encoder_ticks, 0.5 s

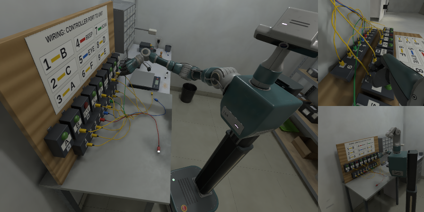R joints -3 64 28 65 110 -65 -131, 499 -631 999, 76 -30 -58, 37 93 1, 0, tips 16 36 124, 17 53 125, 6 45 65, -10 42 57, -22 41 52. Torso joints 731. Base. Camera 611 337 1562, -32 -69 -65, -94 30 15
2013,2771,2368,2792,3295,1309,555,0,16,36,124,17,53,125,6,45,65,-10,42,57,-22,41,52,731,0,0,2048

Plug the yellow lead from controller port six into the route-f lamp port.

2057,2777,2327,2767,3295,1314,548,0,18,65,111,21,27,111,6,45,64,-10,43,56,-22,42,51,731,0,0,2048
